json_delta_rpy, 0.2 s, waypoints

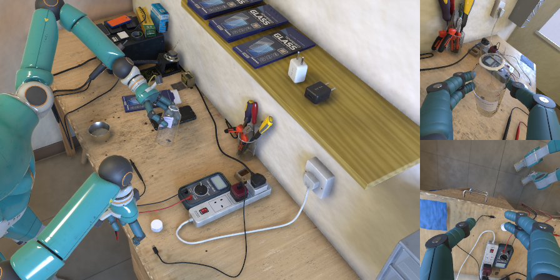R 518 -80 196, 0 1 -100, -86 51 0, 50, tips 0 -34 146, 12 33 147, -12 33 147. L 478 376 155, 80 -41 -43, -24 -89 39, 49, tips 0 34 145, 12 -31 146, -12 -34 146. Camera 846 -645 1178, -15 68 -72, 97 25 3

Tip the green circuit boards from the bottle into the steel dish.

{"right": {"position": {"x": -0.2, "y": -0.3, "z": -0.1}, "rotation": {"roll": -0.4, "pitch": -0.4, "yaw": 23.1}, "thumb": {"thumb_x": 0.0, "thumb_y": -0.3, "thumb_z": 0.0}, "index": {"index_x": 0.0, "index_y": 0.4, "index_z": 0.1}, "middle": {"middle_x": 0.0, "middle_y": 0.4, "middle_z": 0.1}}, "left": {"position": {"x": -28.3, "y": -4.3, "z": -4.1}, "rotation": {"roll": -5.9, "pitch": 1.7, "yaw": -6.4}, "grip": 0.27, "thumb": {"thumb_x": 0.0, "thumb_y": -15.8, "thumb_z": -3.4}, "index": {"index_x": 0.0, "index_y": 12.6, "index_z": -2.7}, "middle": {"middle_x": 0.0, "middle_y": 13.4, "middle_z": -2.2}}}
